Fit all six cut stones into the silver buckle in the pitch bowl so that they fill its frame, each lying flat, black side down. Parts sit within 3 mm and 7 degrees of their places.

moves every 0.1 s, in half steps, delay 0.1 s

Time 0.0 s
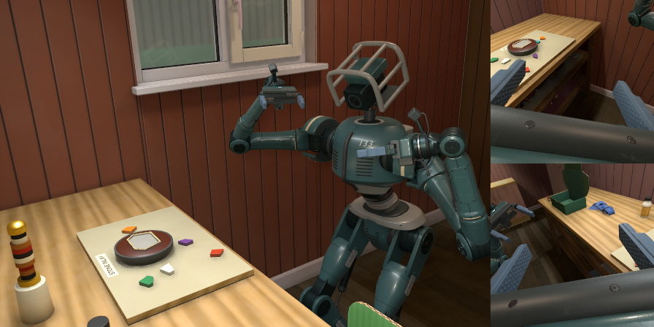C519 R526568590506516401400494493110e488618676 L575594533414522546551523583110e646652510

hold
R500496500 L500496500
R500488500e500488500 L500486500e500488500
R500474500e500474500 L500474500e500474500
R500462500e500462500 L500462500e500462500
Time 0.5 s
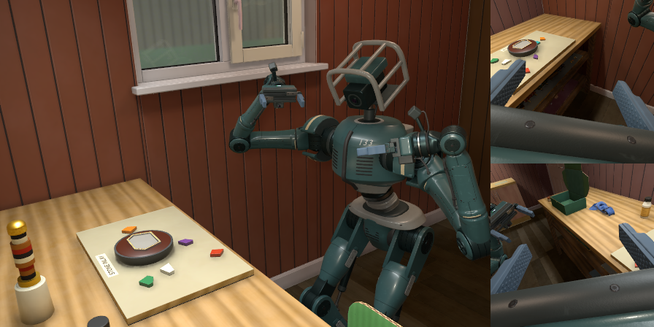C519 R526565590506516401400494493110e488615676 L575591533414522546551523583110e646649510

R500454500e499454498 L500454500e501454497
R500446500e500448496 L500448500e500446496
R500452500e499454498 L500452500e501452497
R500458500e500458500 L500456500e500458500
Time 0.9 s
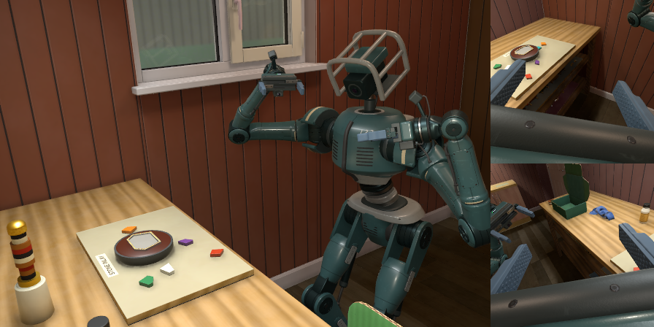C519 R526555590506516401400494493110e488607675 L575581533414522546551523583110e646641509

R500460500e501460502 L500460500e498460501
R500458500e500458500 L500458500e500458500
R500460500e500460500 L500460500e501460502
R500458500e500458500 L500458500e500458500
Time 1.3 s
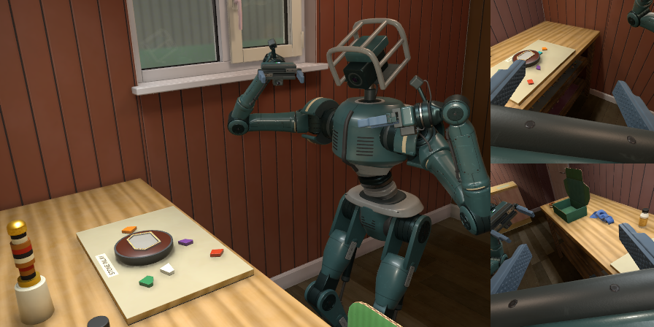C519 R526547590506516401400494493110e488598675 L575572533414522546551523583110e646632509

R500460500e501460502 L500460500e498462501
R500460500e500458500 L500458500e500458500
R500458500e500458500 L500458500e500458500
R500458500e500458500 L500460500e500458500
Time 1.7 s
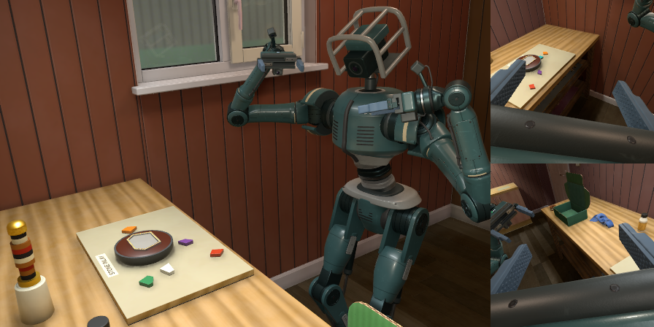C519 R526537590506516401400494493110e488587675 L575562533414522546551523583110e646621509

R500462500e500462500 L500462500e500462500
R500464500e500464500 L500464500e501464502
R500468500e500466504 L500468500e500468504
R500476500e500474506 L500476500e499476507
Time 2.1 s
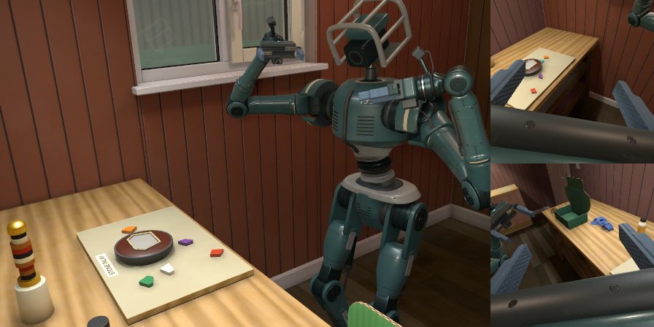C519 R526529590506516401400494493110e488579676 L575555533414522546551523583110e646613509

hold
hold
hold
hold
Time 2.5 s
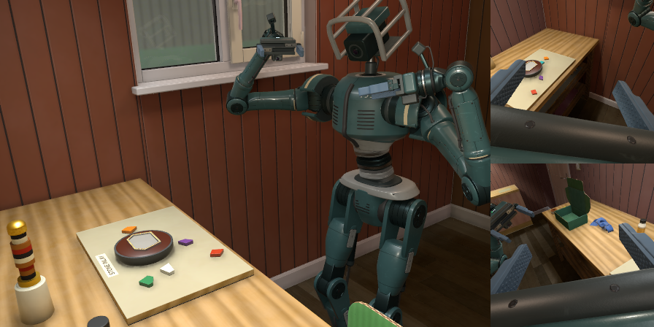C519 R526528590506516401400494493110e488578676 L575554533414522546551523583110e646612510

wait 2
B505502500
B514505500
B525508500
B535512500
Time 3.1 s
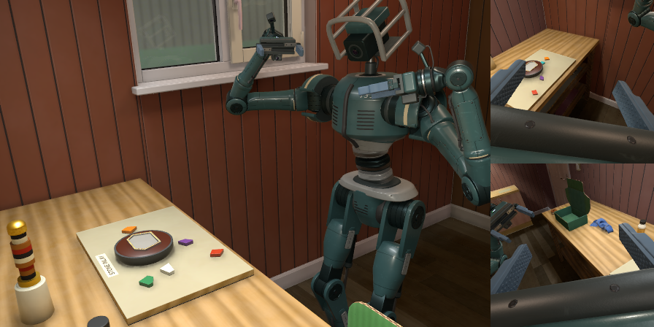C519 R525527588506516401400494493110e487577674 L575553532414522546551524583110e645612508

B544516500
B552518500
B557520501
B562522501
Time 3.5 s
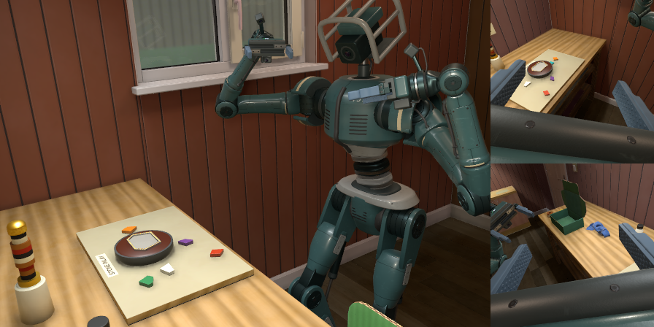C519 R514527572506516401400494493110e477577659 L564553516414522546551524583110e634612492

B563522500
B565522500
B563522500
B560521501
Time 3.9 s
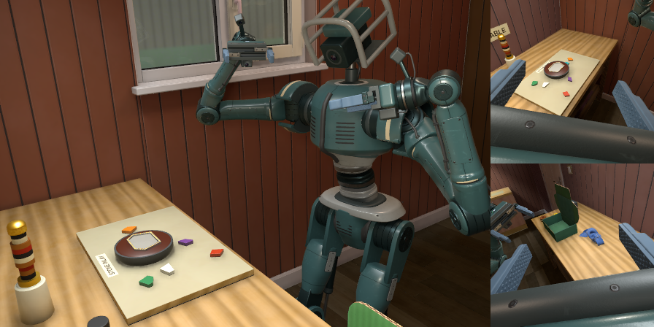C519 R498528548506516401400494493110e461577635 L548553492414522546551523583110e619612469

B554519501
B547517500
B539514500
B530511500
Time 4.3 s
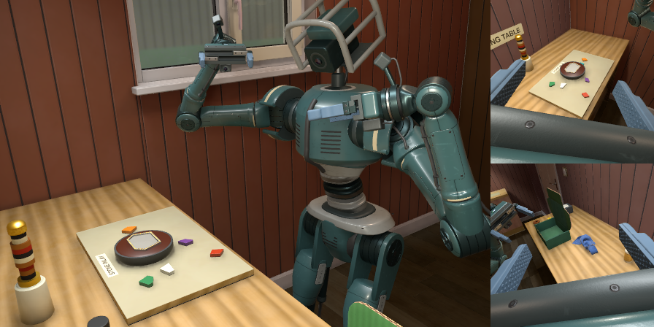C519 R483528525506516401400494493110e445577610 L533553469414522546551523583110e603612445

B520507500
B509503500
hold
hold
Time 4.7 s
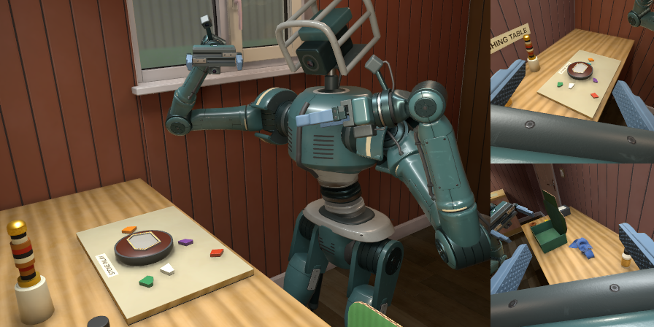C519 R479528519506516402400494493110e441577605 L529554462414522546551523583110e600612440

hold
R499500498
hold
hold
